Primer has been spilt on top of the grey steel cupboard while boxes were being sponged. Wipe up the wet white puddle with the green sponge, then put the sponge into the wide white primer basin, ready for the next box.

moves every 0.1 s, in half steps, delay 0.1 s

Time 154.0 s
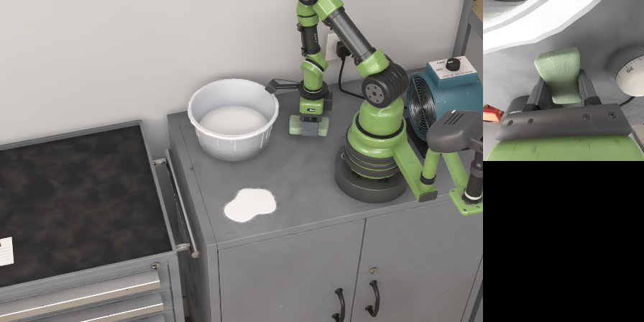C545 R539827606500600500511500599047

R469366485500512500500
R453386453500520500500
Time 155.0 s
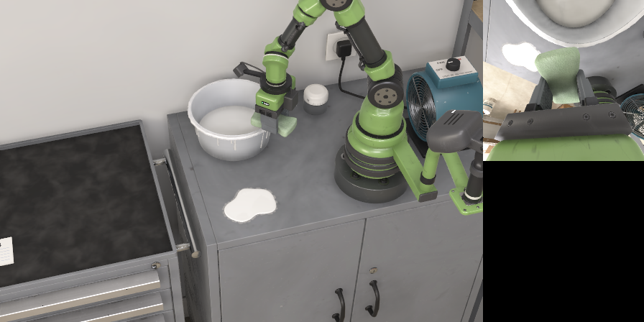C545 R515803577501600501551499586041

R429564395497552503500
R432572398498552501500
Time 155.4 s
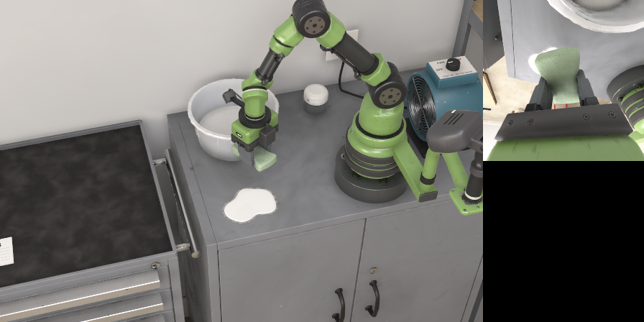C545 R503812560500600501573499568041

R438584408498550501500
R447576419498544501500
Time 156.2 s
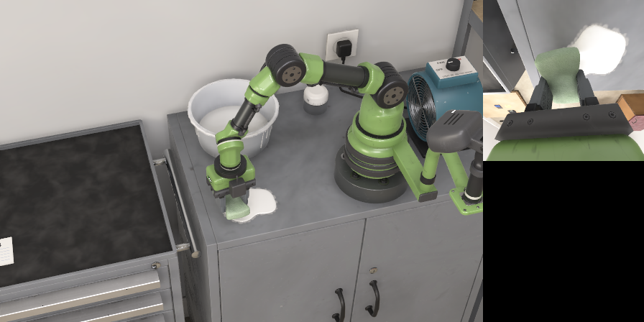C545 R492829543500600501592500540041

R499520496
R499538493
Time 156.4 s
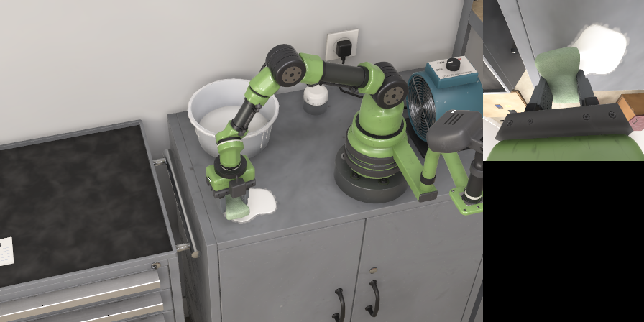C545 R492829543500600500592500540041

R498550491
R499548493
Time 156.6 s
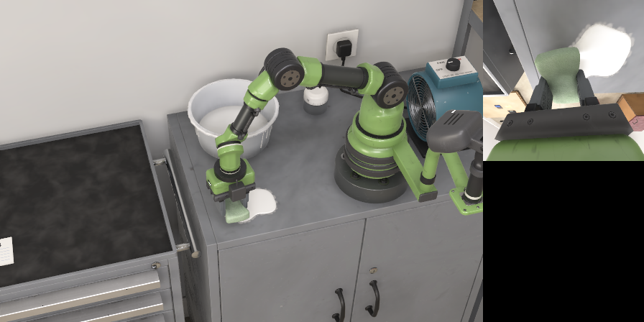C545 R491832542500600500592500540041

R499534496
R502520499
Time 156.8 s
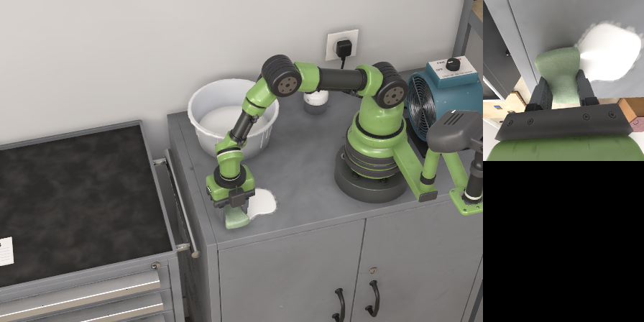C545 R491835542500600500592500540041

R514508504
R527502511
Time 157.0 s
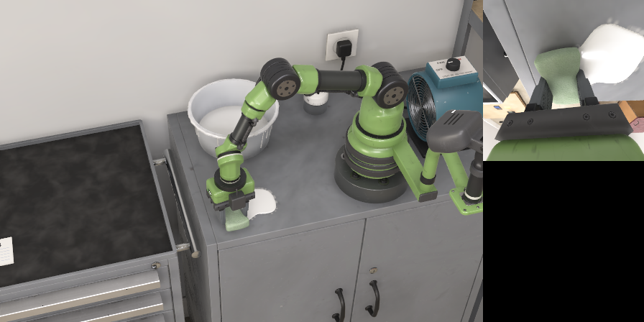C545 R491837542500600500592500540041

R540502516
R545502519
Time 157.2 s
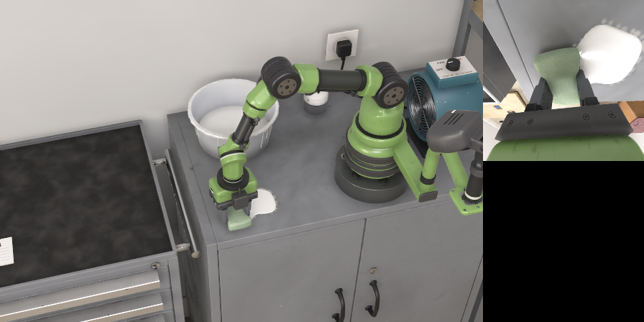C545 R494837542500600500592500540041

R547502521
R547502521
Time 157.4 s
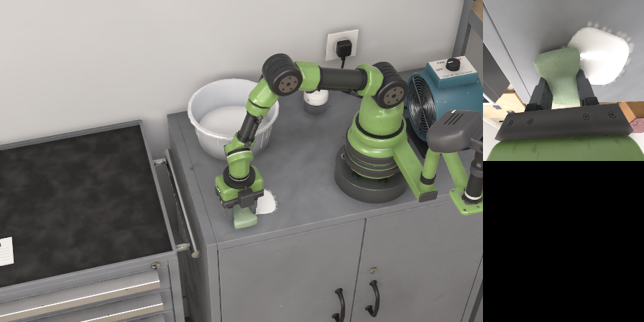C545 R497837544500600500592500540041

R547502521
R547502521
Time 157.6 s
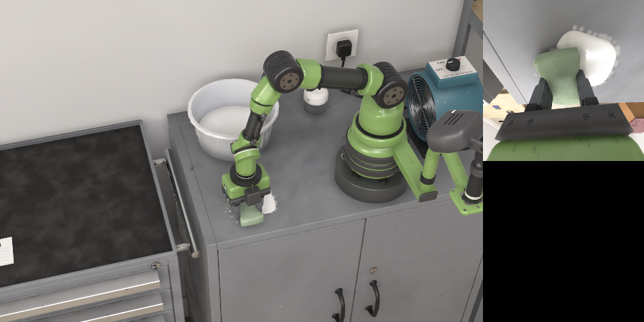C545 R500837545499600500592501540041

R547502521
R545498519
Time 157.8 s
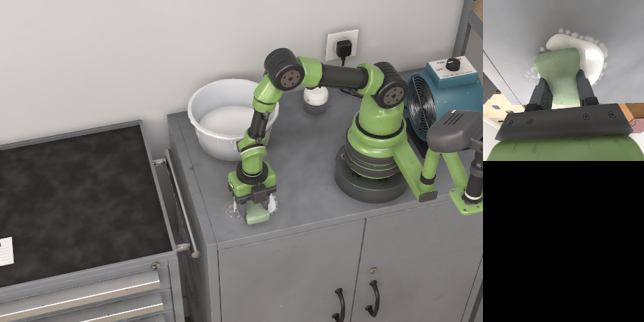C545 R504838547499600500592501540041

R537488516
R530478514
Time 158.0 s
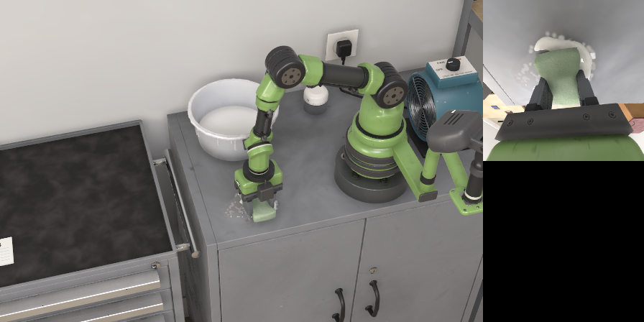C545 R507837548500600500592500540041

R538478517
R551488523
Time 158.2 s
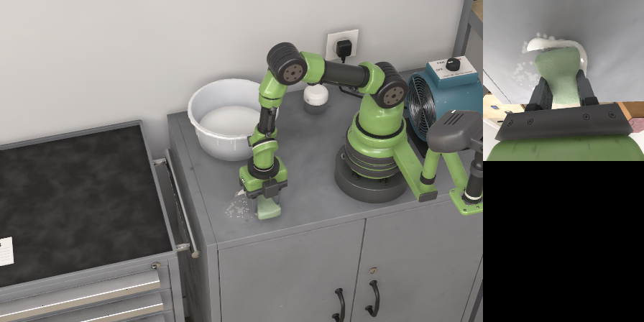C545 R510836549500600500592500540041

R549508521
R537522516
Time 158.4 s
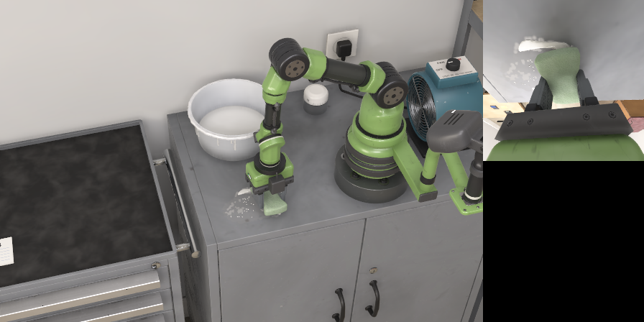C545 R514835551500600500592500540041

R521522509
hold
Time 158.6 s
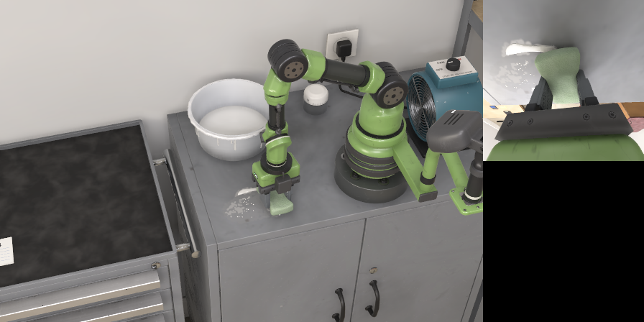C545 R517837552500600500592500540041

hold
R501502504
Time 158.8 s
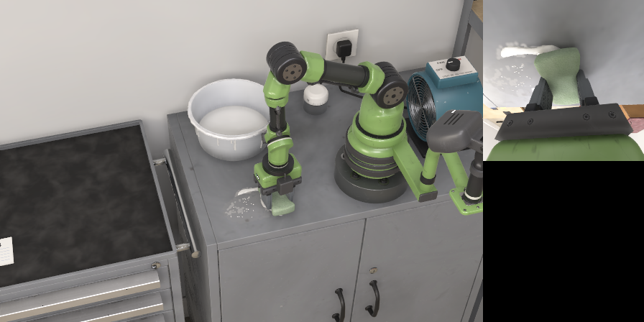C545 R517837553500600500592500540041

R500502518
R497502537
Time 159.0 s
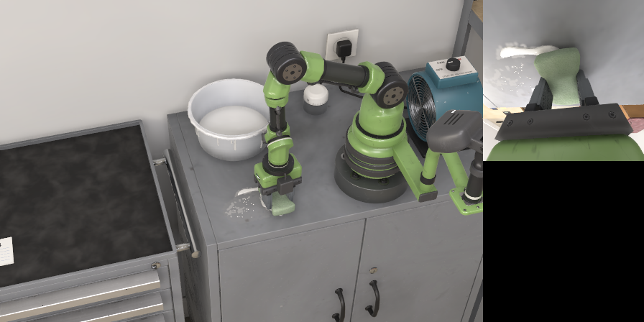C545 R517837553500600500592500540041

R493502551
R490502556
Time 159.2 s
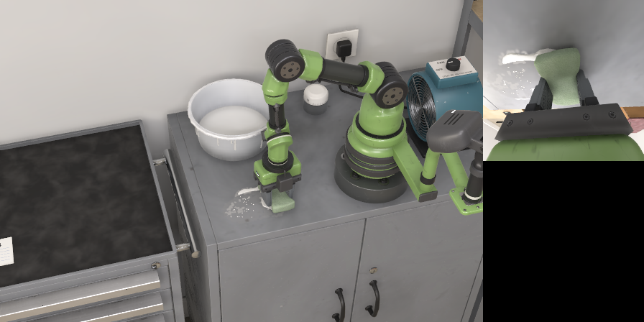C545 R517837556500600500592500540041

R477500541
R467500520
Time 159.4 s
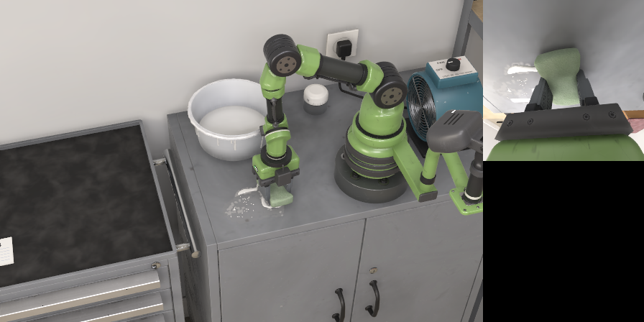C545 R516837560500600500592500540041

R456502498
R453502488
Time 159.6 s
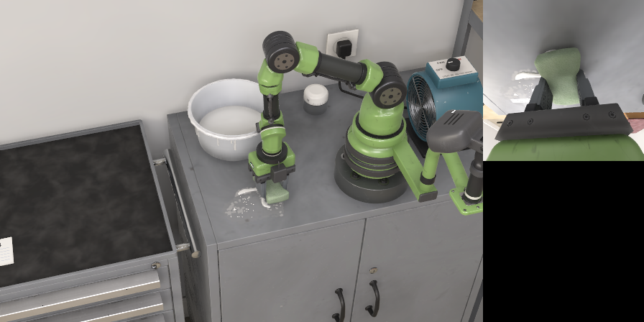C545 R513837562500600500592500540041

R453502482
R452500480
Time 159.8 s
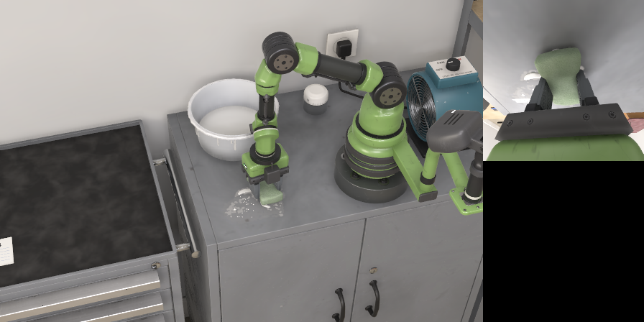C545 R510838561500600500592500540041

R451500479
R451500479
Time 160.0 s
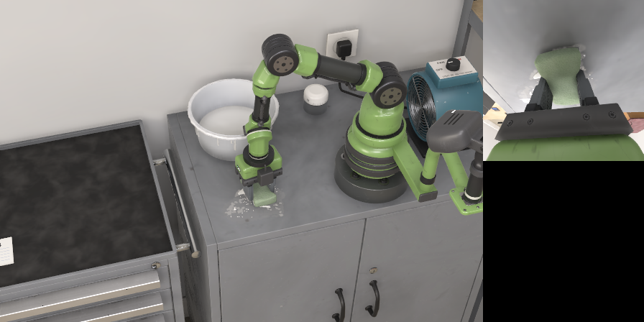C545 R506837559500600500592500540041

R452502480
R453502479
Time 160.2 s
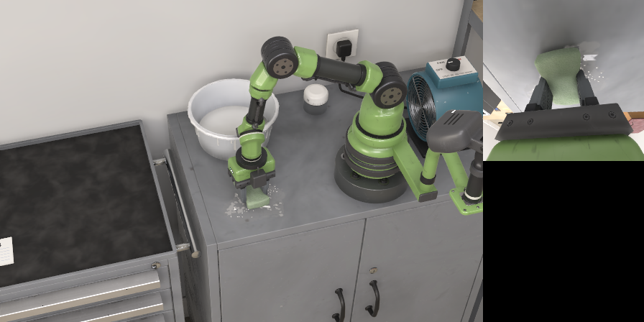C545 R502837557500600500592499540041

R455500481
R459498482
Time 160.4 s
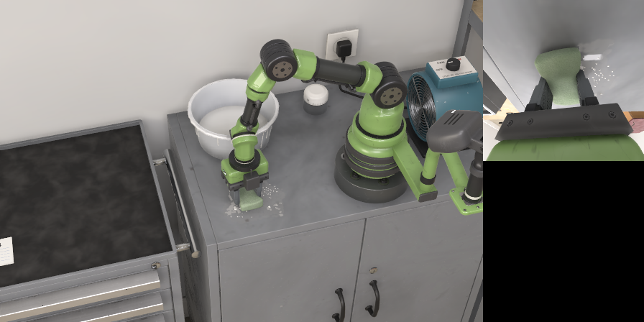C545 R498838556500600500592499540041

R468488487
R472478492
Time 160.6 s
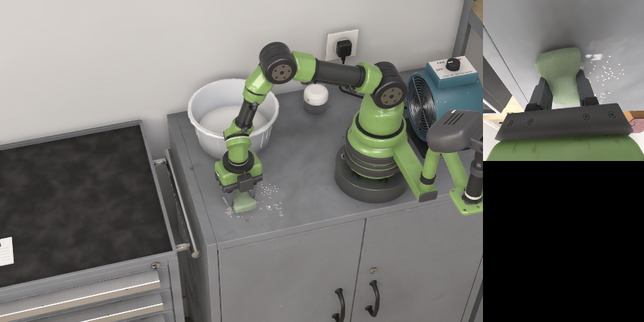C545 R496837555500600500592499540041

R466478494
R456488498
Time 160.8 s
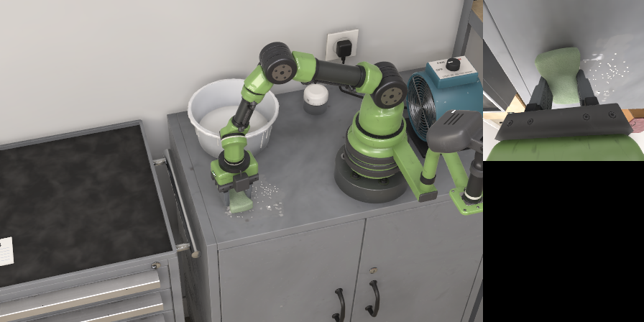C545 R493836554500600500592500540041

R459508498
R470522499
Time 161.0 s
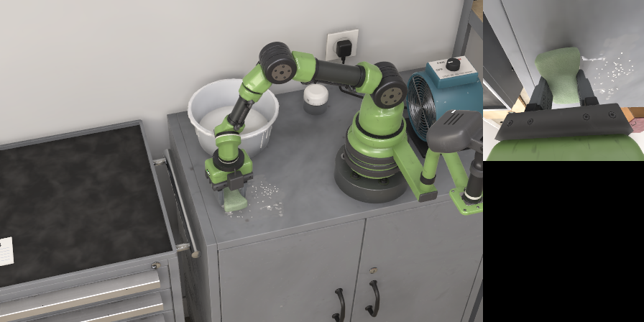C545 R489835554500600500592500540041

R484522500
hold
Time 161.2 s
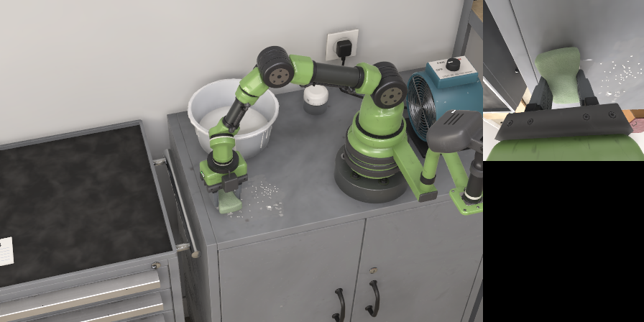C545 R487837554500600500592500540041

hold
hold
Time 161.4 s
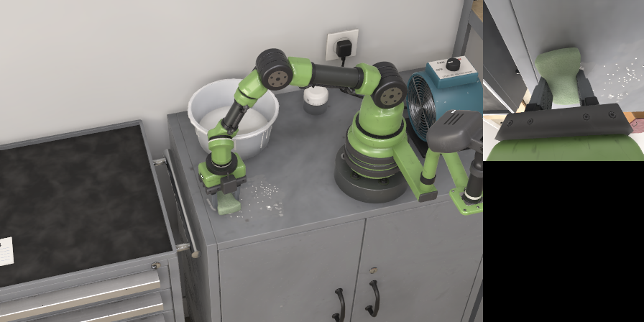C545 R487837554500600500592500540041

hold
hold
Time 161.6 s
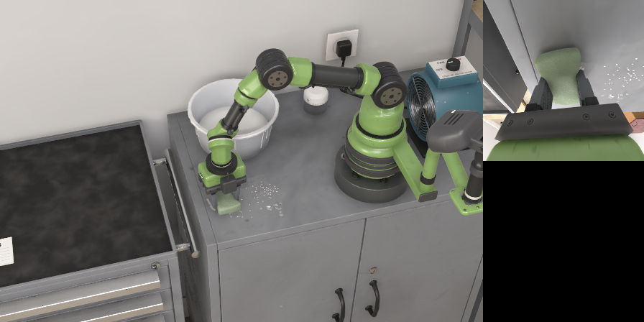C545 R487837554500600500592500540041

hold
hold
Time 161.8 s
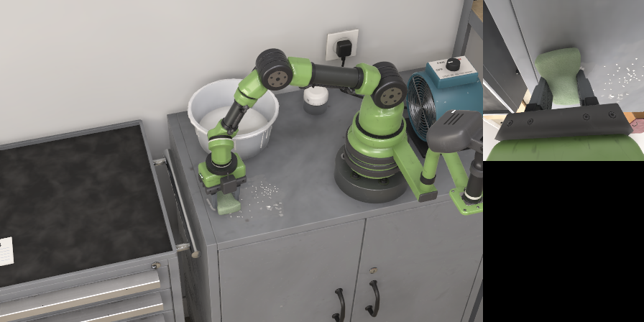C545 R487837554500600500592500540041

hold
R507502471
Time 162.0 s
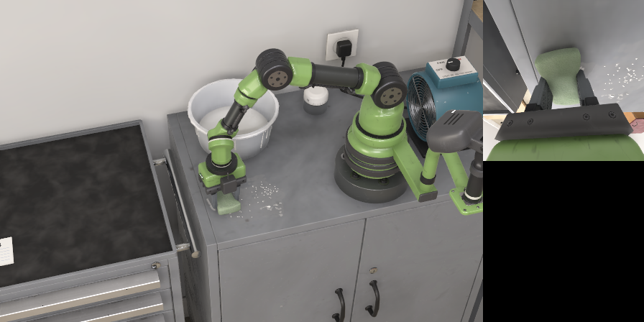C545 R487837554500600500592500540041

R515502443
R535502423
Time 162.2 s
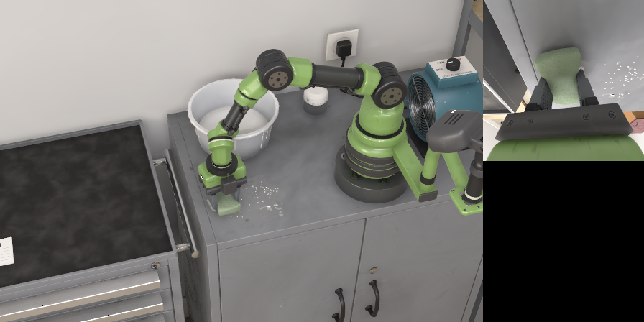C545 R487837552500600500592500540041

R557500428
R587500466
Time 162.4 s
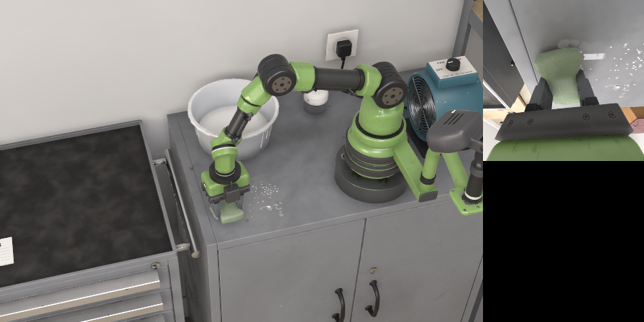C545 R489838545500600501592500540041

R610500506
R626502540
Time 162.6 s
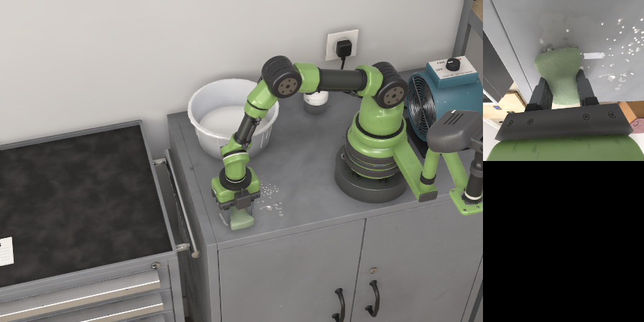C545 R496838542500600501592500540041

R629502556
R608500571
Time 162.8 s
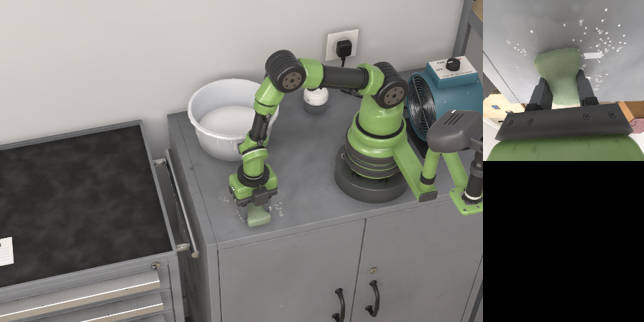C545 R506838546499600500592501540041

R575500583
R522500591
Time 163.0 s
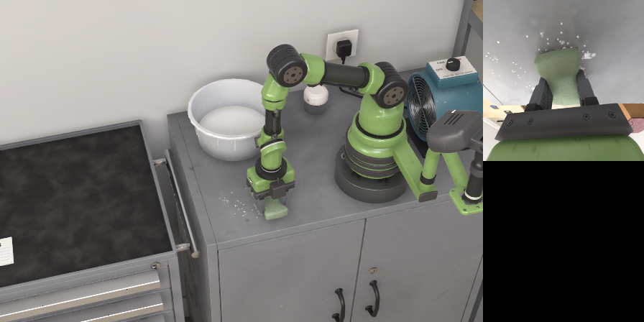C545 R515837551499600500592501540041

R473502583
R427502546
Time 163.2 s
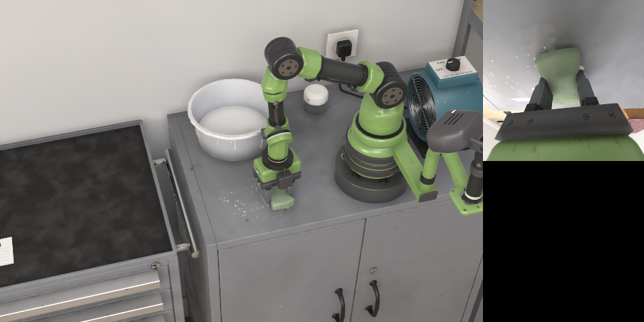C545 R517837559500600500592500540041

R395502503
R377500466
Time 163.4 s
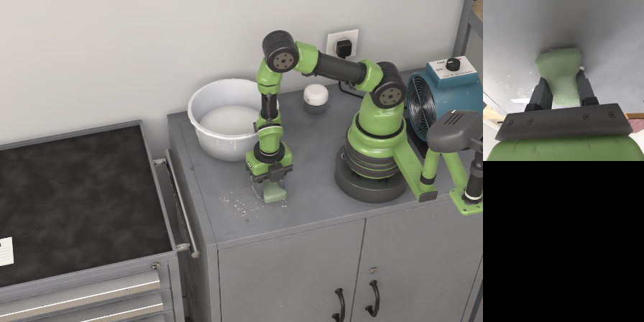C545 R511838563500600500592500540041

R370500448
R376500434
